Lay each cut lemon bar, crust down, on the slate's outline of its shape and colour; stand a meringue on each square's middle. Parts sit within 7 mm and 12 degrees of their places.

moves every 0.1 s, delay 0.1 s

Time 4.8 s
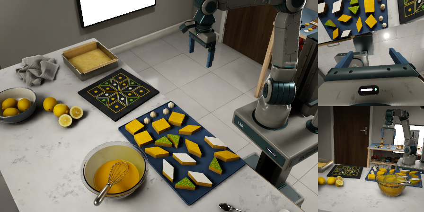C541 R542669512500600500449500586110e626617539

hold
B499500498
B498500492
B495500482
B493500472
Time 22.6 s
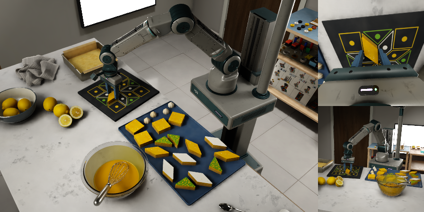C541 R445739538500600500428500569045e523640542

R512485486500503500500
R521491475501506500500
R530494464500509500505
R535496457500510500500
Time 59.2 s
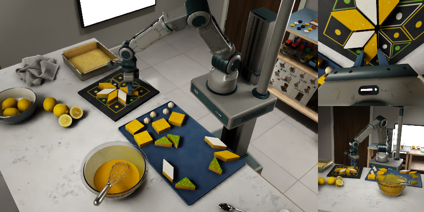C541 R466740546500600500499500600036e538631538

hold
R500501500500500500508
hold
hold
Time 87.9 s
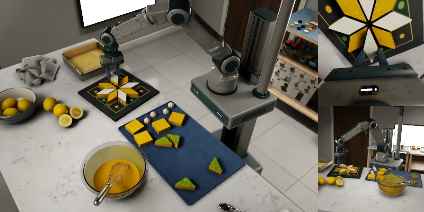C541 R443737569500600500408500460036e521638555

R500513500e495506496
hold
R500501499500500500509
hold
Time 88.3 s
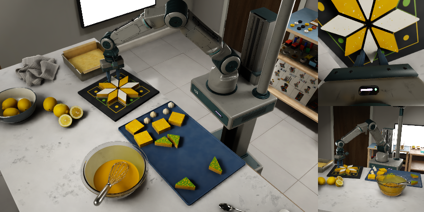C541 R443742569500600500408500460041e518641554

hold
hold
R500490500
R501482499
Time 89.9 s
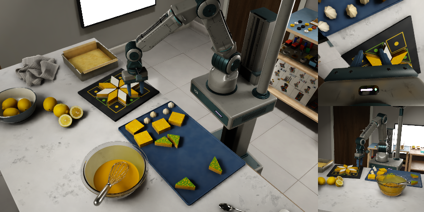C541 R476732530500600500406500465048e546625544

R537500456500501500500
R537500455500502500500e522495490
R537500455e520497489
R538500455499502499500e519498491
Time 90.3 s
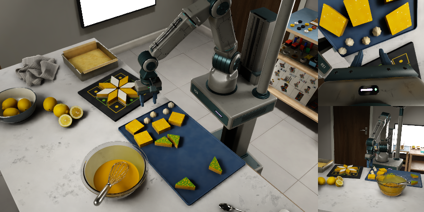C541 R492732512500600500406500467048e556622541

R537499456
R537499456500502500500
R537500456
R538500456500501500500
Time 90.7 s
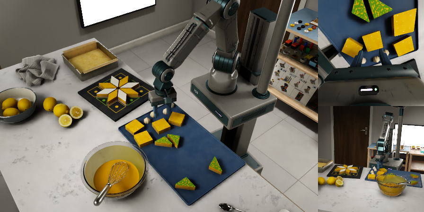C541 R505732496500600500405500469048e563621537

R537500456499501499500
R537500455499502499500
R538500455
R538500455500501500500e516507480
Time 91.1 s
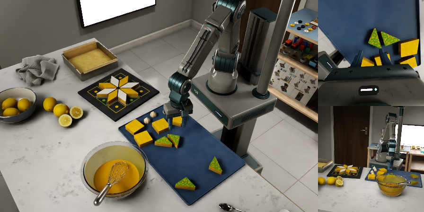C541 R523732475500600500404500471048e569622531

R537501456500502500500
R537502456
R537505456
R537507456499502500500
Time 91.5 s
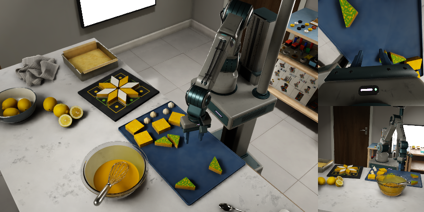C541 R539733457500600500404500473048e575626523

R536508457
R534508461
R525506470500501500500e513514480
R517504481
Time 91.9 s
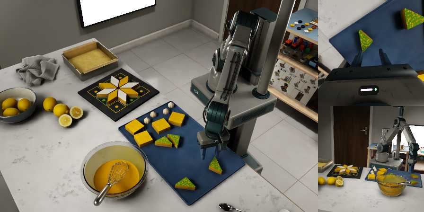C541 R554736440500600500403500475048e579632512

R507501491
R502500497
hold
hold
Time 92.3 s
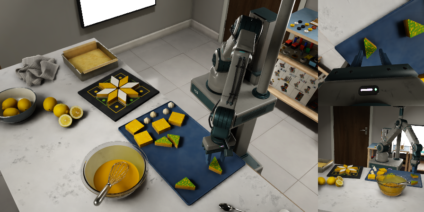C541 R557737436500600500403500476048e582635509

hold
R499500501
R499500501
R499500501
hold
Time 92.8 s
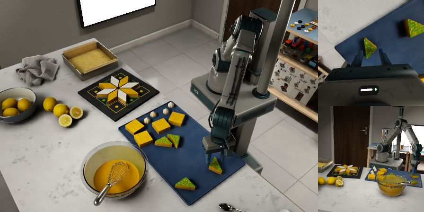C541 R557737436500600500403500476048e582635509

hold
hold
R500511500
R500520501500501500500
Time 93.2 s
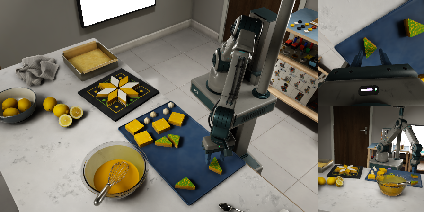C541 R556737436500600500403500476048e582635509

R500520501
R500512500
hold
hold
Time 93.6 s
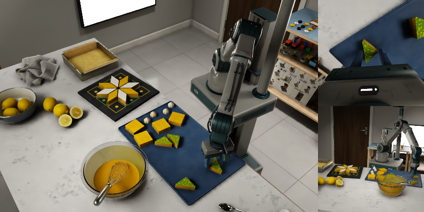C541 R556744437500600500403500477048e582637506

hold
R500500500500500500484
hold
hold
hold
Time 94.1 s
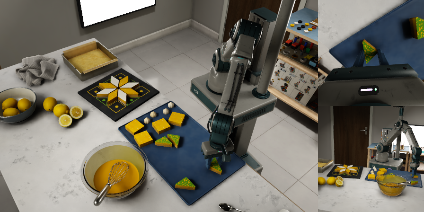C541 R556744437500600500403500477037e582637506

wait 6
R501501500
hold
hold
hold
R500491500
R499481501
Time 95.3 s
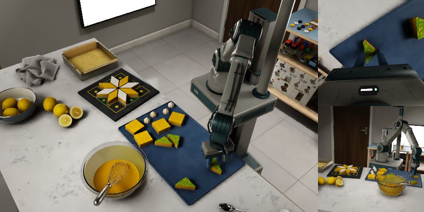C541 R557744436500600500403500477035e582637506

R496474507
R491475515500498500500
R482480528500496500500
R475486539500495500500
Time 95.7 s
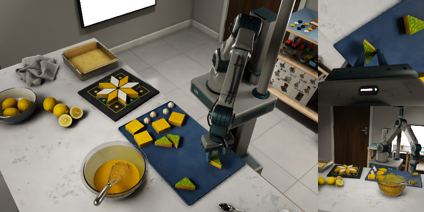C541 R555735439500600500403500476035e581633511

R471491546500495500500
R470495548500495500500e491483529
R469497548500494500500e492486528
R469498549500494500500e491487527
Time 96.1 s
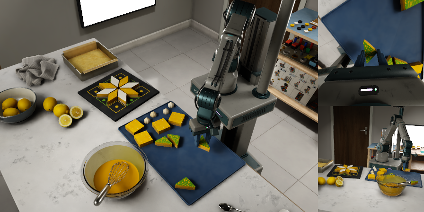C541 R544731457500600500405500468035e577625523

R469498549501494500500
R469498549501495500500
R469499548500495500500
R469500549500494500500
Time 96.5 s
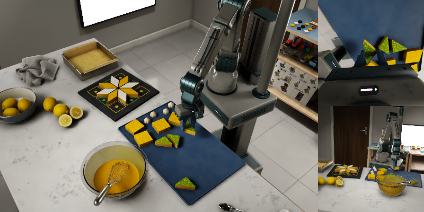C541 R531730477500600500408500461035e573620535

R469500549500494500500
R469500549501494500500
R469499548501494500500
R469499548501494500500
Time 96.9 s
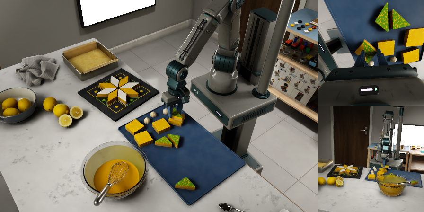C541 R518730497500600500412500453035e569618544

R470500548500495500500
R469500549500495501500
R469500549500494501500
R469500549501494500500e489502504
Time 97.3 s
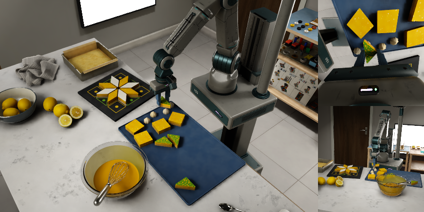C541 R505730517500600500416500446035e565617550

R469500548501494500500e487503502
R469500548500494500500e485503503
R469500549500494500500
R470502549501494500500
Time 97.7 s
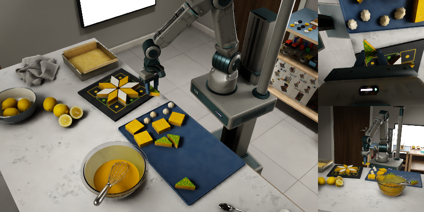C541 R492730537500600500421500439035e560618552

R469504548501495501500
R470505548500495501500
R470506548500494500500
R472506544500494500500
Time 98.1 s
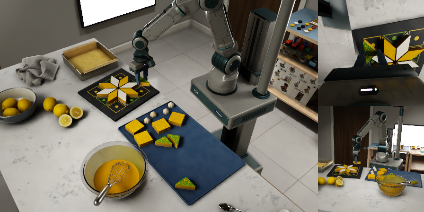C541 R479732557500600500426500433035e549621554

R479505533
R487503521500498500500
R494501510
R498500503501499501500
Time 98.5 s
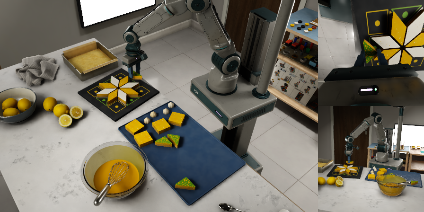C541 R470734571501600499430500429035e540625557

Re501500496
hold
hold
R499510500500502500500
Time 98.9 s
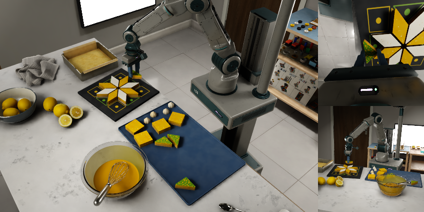C541 R469734572500600500431500428035e540625556

R498518501500503500500
R498518500
R499510500
R501506500
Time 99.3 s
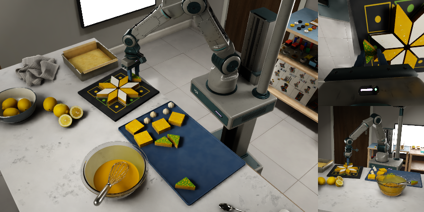C541 R468740572500600500429500430035e536627555

R501506500
R500505500
R500502500500500500508
hold
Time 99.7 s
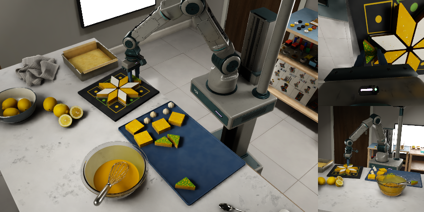C541 R469742572500600500429500430035e535627555

hold
hold
R500495500494500505500
R500492500489500510500
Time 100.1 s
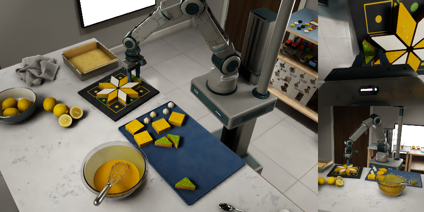C541 R469742572500600500429499430043e535628555

R501491503488500512500
R500495501490500510500
R495498496493500506500
R493500493e499500507
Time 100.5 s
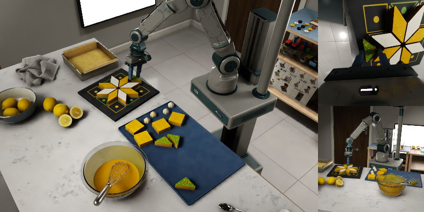C541 R469739572485598484430478432043e540623564

R491500491
R493500492
R496500495
hold
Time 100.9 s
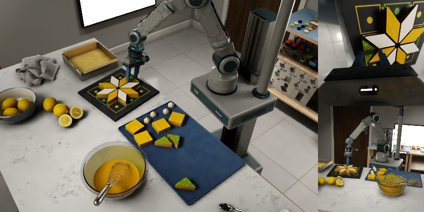C541 R465739569484597483431476432043e539624565

hold
hold
R499491500504500496500
R500482499508500492500
R500480492510502491500
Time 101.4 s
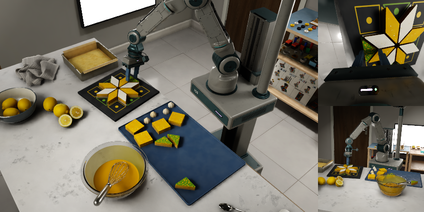C541 R465738569486598484430479432043e539624564

R502486485508505492500
R504492471506508493500
R505495459505512494540
R506496450503514496540
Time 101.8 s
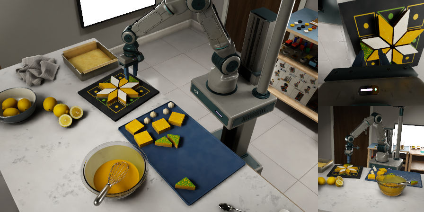C541 R466732563497600496424495435043e540624556

R506497448501515498533
R506498448500515500500
R506499448500514500500e507504476
R506500448500514500500
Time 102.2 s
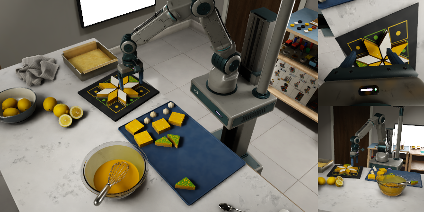C541 R469730542500600500413500452093e543625547

R506500448500515500500
R506501448500515500500
R507504448500515500500
R506507447499515500500
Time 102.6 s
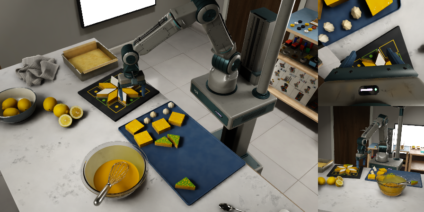C541 R471730520500600500404500471093e545627537

R506510448499515500500
R506511450500514500500e502515470
R506511454500513500500e502516470
R504508464500510500500
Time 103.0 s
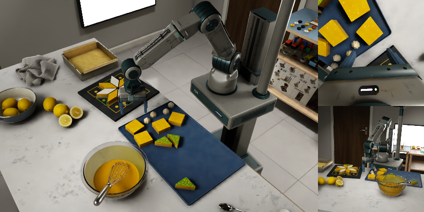C541 R474734499500600500400500492093e546633526

R502505478500507500500
R501503490
hold
hold
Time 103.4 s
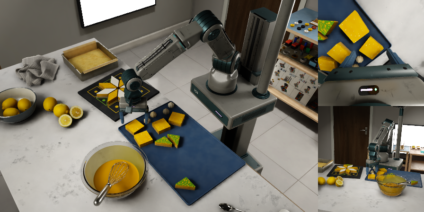C541 R475737488500600501400500503093e546637519

hold
hold
R499510500
R499519499
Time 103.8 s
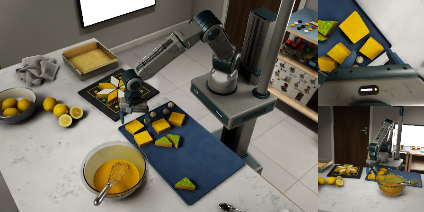C541 R476737488500600500400500503093e546637519

R499520499
R500512500
R500505501
hold
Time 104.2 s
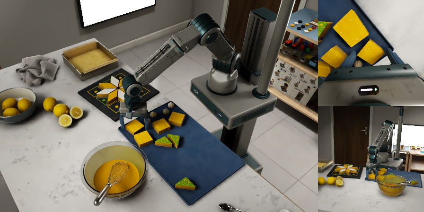C541 R475744488500600500400500502093e544639518

R500500500
R501500500499500500478
hold
R500500500500500500500
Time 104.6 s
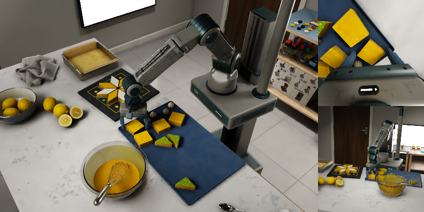C541 R475744488500600500400500502093e544639518

hold
hold
hold
hold
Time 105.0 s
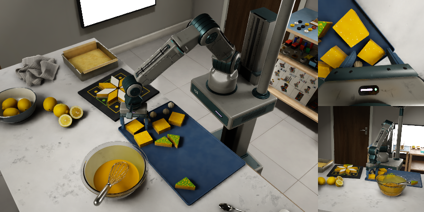C541 R475744488500600500400500502083e544639518

hold
hold
hold
hold
hold
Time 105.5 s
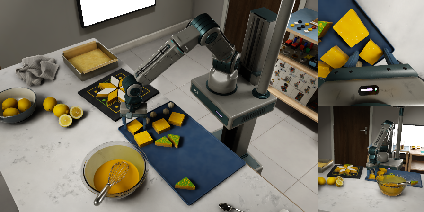C541 R475744488500600500400500502074e544639518

R500487501
R499474502
R495472507
R490480514
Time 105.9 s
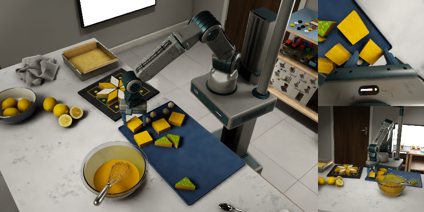C541 R475737488500600500400500502074e545637519

R481488527500499500500
R474492539e487499513
R469497547500498500500e482502513
R467500548
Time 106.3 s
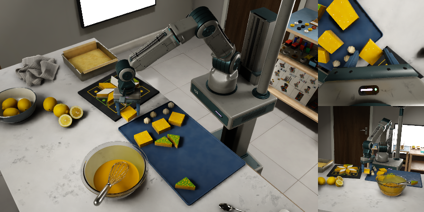C541 R467733501500600500400500501074e543635524

R468501547
R471501544500499500500
R478502533
R486501521501499501500
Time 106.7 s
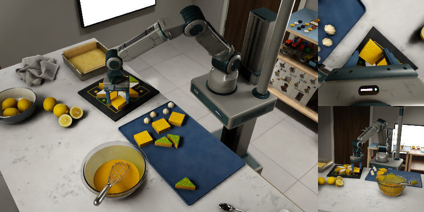C541 R454733519501600499400501499074e533637531

R493500510501499501500
R498499503
hold
hold
hold
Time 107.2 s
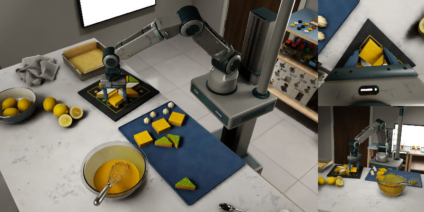C541 R451734523500600500400500498074e530638533

hold
R500512499
R500523499
R500522499
R500512500
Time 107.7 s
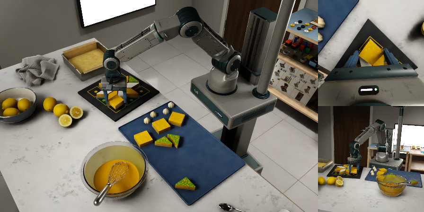C541 R451738522500600500400500498074e529640532

R501504500
R501502500499500500513
hold
hold
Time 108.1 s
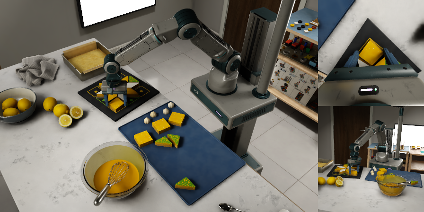C541 R451742522500600500400500498085e528641532

R500500500
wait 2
R500490500e504498498
R501481499
R504480494500503500500
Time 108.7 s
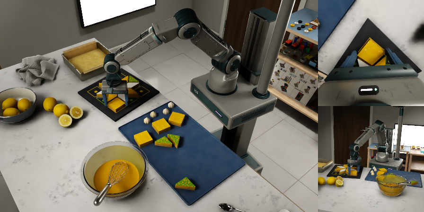C541 R451741522500600500400500498087e528641532

R509485489500506500500
R516491477500511500500
R523493467500515500461
R528495461500518500500
